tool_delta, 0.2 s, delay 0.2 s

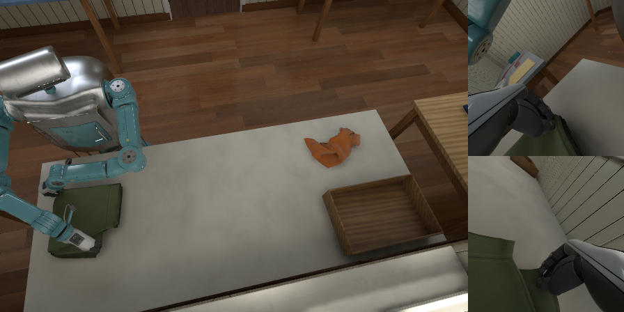R -543 1157 163, 0 100 0, 84 0 -55, 6, tips 14 36 124, 21 57 125, 4 57 125. L -753 1152 384, -1 100 0, 99 1 16, 0, tips 15 -40 124, 21 -53 125, 4 -54 125. Base. Camera 1208, 2 89 45, 100 -3 0

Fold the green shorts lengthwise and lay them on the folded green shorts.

R495492478500500492504t501498500i500502500m500502500 L497500485500500500510t500505500i500494500m500495500 B500500500
